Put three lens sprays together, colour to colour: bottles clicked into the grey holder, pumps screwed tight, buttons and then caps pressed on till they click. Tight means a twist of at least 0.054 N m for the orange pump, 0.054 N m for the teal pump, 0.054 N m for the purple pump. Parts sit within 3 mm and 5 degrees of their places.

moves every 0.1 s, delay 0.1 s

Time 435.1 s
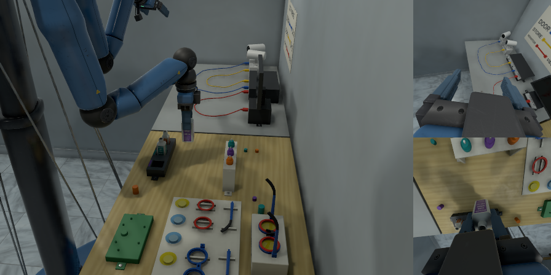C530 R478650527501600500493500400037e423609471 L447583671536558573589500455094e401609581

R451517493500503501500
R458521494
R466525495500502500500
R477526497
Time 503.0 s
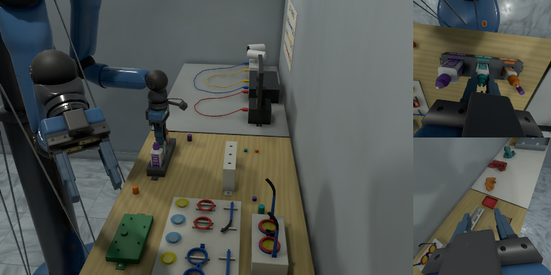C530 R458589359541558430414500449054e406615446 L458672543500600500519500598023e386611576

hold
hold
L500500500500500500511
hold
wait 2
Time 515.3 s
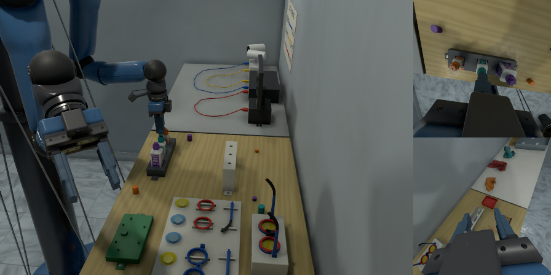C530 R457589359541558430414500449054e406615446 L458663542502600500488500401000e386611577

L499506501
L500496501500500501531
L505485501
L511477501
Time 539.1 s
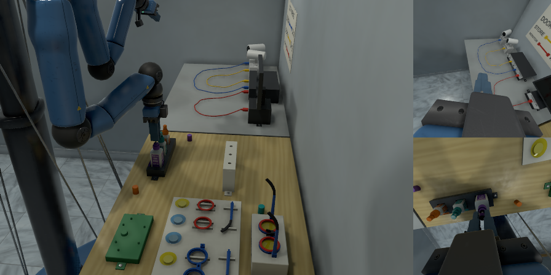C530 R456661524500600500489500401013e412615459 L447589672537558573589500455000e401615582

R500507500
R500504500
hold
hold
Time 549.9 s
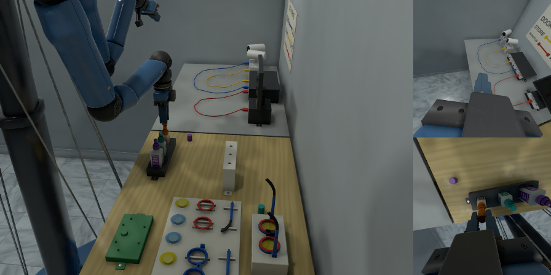C530 R460663561500600499489499401019e427611489 L447589672537558573589500455000e401615582

R500512500
R500510500
R500506500
hold
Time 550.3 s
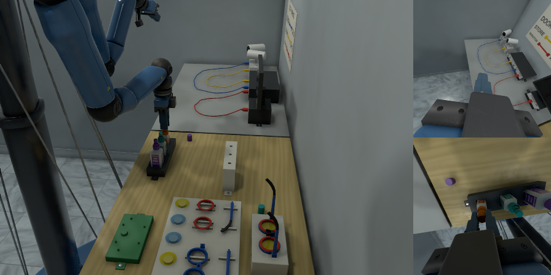C530 R460668561500600500489500401019e427611489 L447589672537558573589500455000e401615582

hold
hold
R500503499500500500510
R500503499500500500508
hold
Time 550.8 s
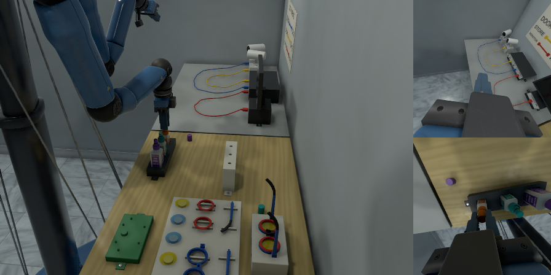C530 R460668561500600500489500401024e426611489 L447589672537558573589500455000e401615582

R500502500
R500496500
R500490500
R499487500
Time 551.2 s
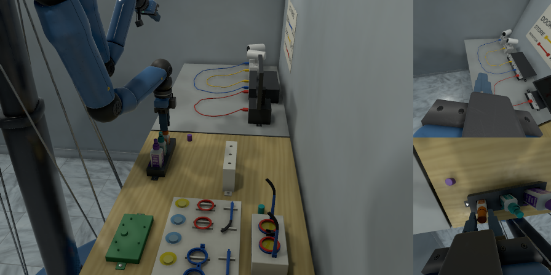C530 R460668561500600500489500401027e426612489 L447589672537558573589500455000e401615582

R500488500
R500492500
R500496500
hold
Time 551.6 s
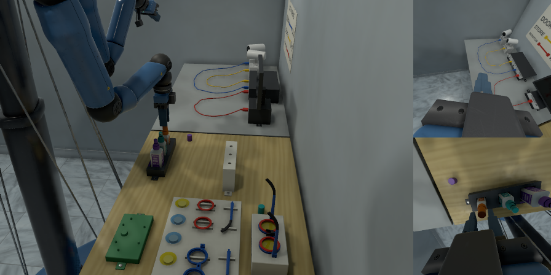C530 R460664561500600500489500401027e426611489 L447589672537558573589500455000e401615582

hold
R500500500500500500473
hold
hold
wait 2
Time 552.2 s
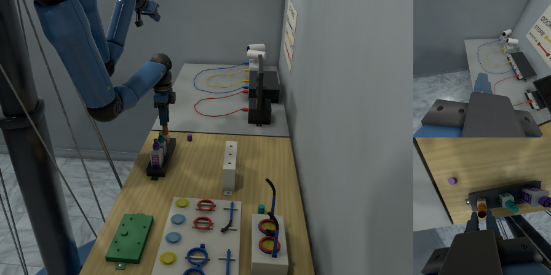C530 R460664561500600500489500401006e427611489 L447589672537558573589500455000e401615582

hold
hold
hold
R500503500
R500508500
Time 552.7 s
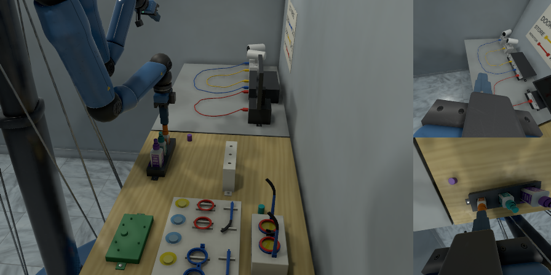C530 R460664561500600500489500401000e427611489 L447589672537558573589500455000e401615582

R500511500
R500514499
R500516499
hold
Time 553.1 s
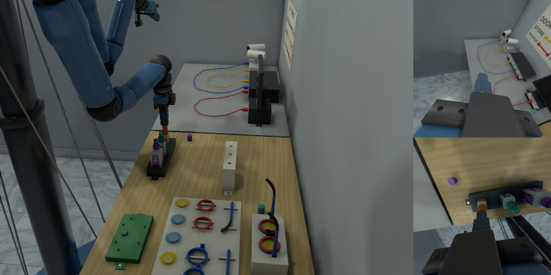C530 R460665561501600500489500401000e427611489 L447589671537558573589500455000e401614582

L503502503500500500500
hold
R500515499
R500512499
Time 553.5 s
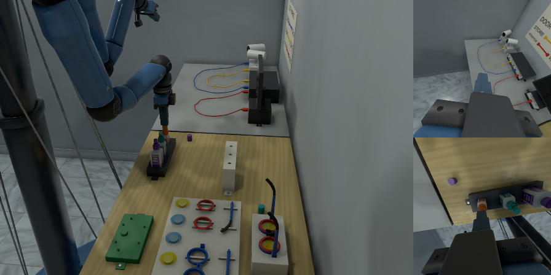C530 R460665561500600500489500401000e427611489 L447589671537558573589500455000e401615582

R500507499
R500503499
R500499500
R500498500500500500540
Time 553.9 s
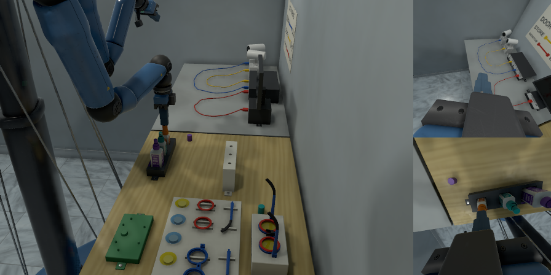C530 R460665561500600500489500401000e427612489 L447589672537558573589500455000e401615582

R500498500500500500540
R500498499500500500540
R500499499500500500540
R500500500500500500533
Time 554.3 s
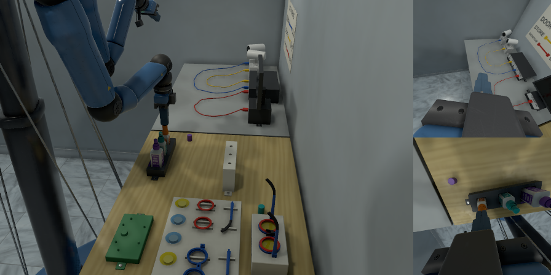C530 R460664561500600499489499401015e427611489 L447589672537558573589500455000e401615582

hold
hold
hold
R499504500
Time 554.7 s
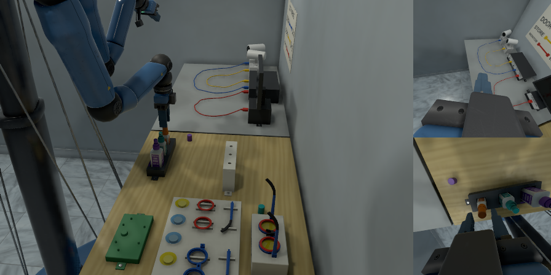C530 R460664561500600499489499401040e427611489 L447589672537558573589500455000e401615582

R499512500500501500500
R500521499500503500500
R500528499500505500500
R500529500500505500500
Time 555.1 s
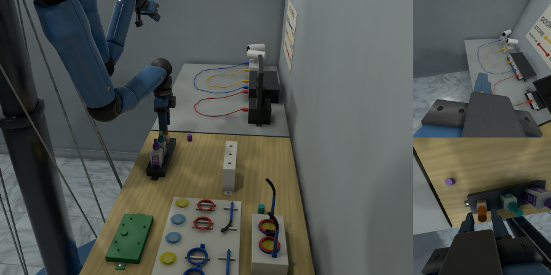C530 R460669561500600499486499401040e427611489 L447589672537558573589500455000e401615582

R500524501501503500500
R500518500501502500500
R500513499
R500508500
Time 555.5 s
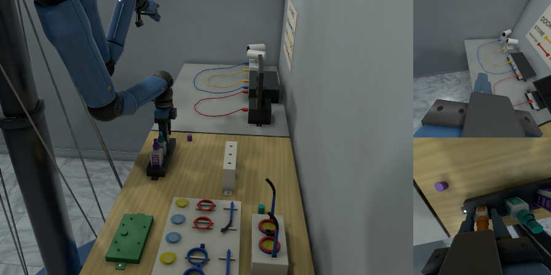C530 R460681561500600500481500402040e427611489 L447589672537558573589500455000e401615582

R500503500
hold
R500500499500500500477
hold
hold
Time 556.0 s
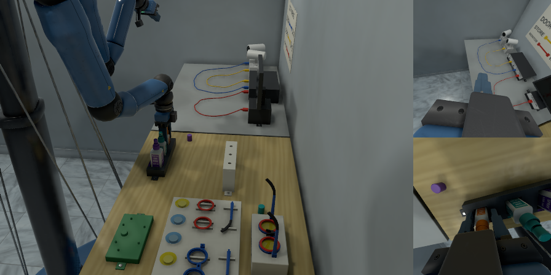C530 R460683561500600500481500402040e427611489 L447589672537558573589500455000e401615582

hold
hold
hold
hold
hold
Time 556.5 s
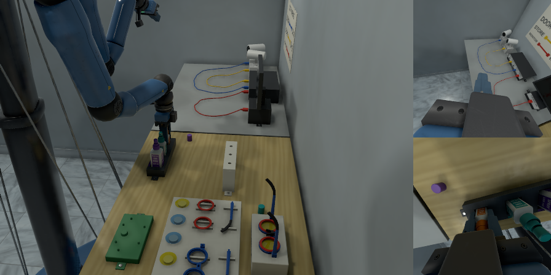C530 R460682561500600500481500402026e427611489 L447589672537558573589500455000e401615582

hold
R499495500499496500500
R499491500499492500500
R500492500500493500500
R500498499
R500506500
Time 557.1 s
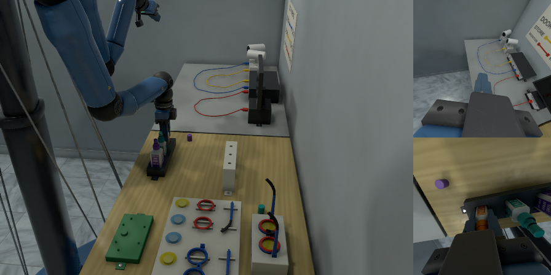C530 R460680561500600499489499401026e427611489 L447589672537558573589500455000e401615582

R500512500
R500514500
R500514499
R499514499
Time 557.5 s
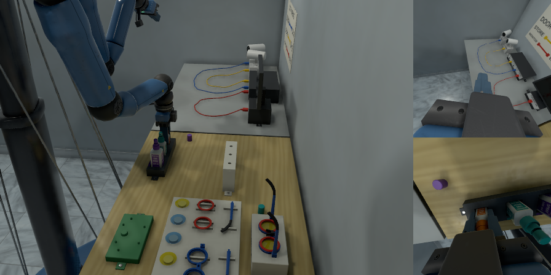C530 R460682561500600500488500401026e427611490 L447589672537558573589500455000e401614582

hold
hold
hold
R500508499500499500515
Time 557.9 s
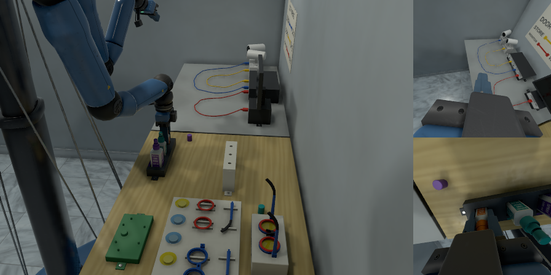C530 R460682561500600500488500401026e427611490 L447589671537558573589500455000e401615582

R500503499
R500502499
hold
R500500500500500500500
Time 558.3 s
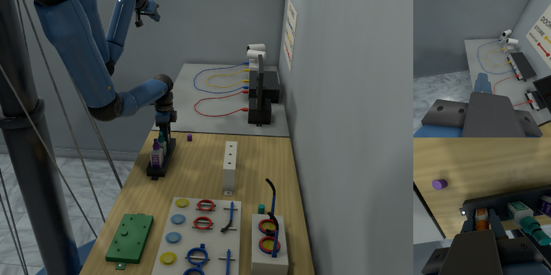C530 R460683561500600500489500401041e427611490 L447589672537558573589500455000e401615582

R499499500
hold
hold
hold
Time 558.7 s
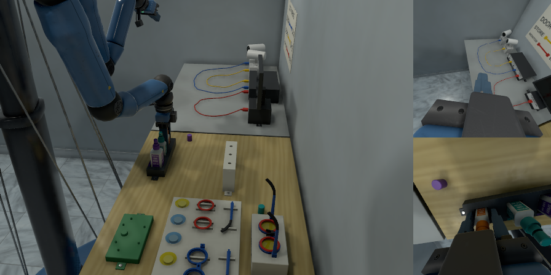C530 R460683561500600500489500401041e427611490 L447589672537558573589500455000e401615582

R500491500500500500496
R500480500
R500468500
R500460500
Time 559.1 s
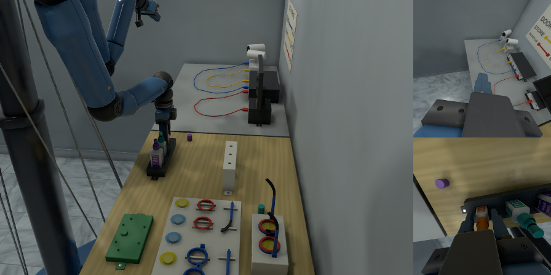C530 R460677561500600500489500401037e427611489 L447589672537558573589500455000e401615582

R501459501
R504463503
R511473508499500499500
R518485513499500497500
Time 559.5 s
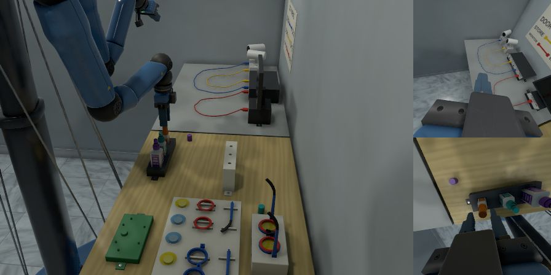C530 R462660562500600500489500401037e428610491 L447589672537558573589500455000e401615582

R525500519499500497500
R530513523499500496500
R532522524500500496500
R530528522500500496500
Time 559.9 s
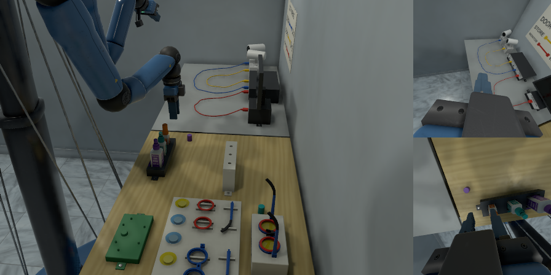C530 R473662571505600498489499401037e435605502 L447589672537558573589500455000e401615582

R523532517500500497500
R516532512501500497500
R509527507
R504521503
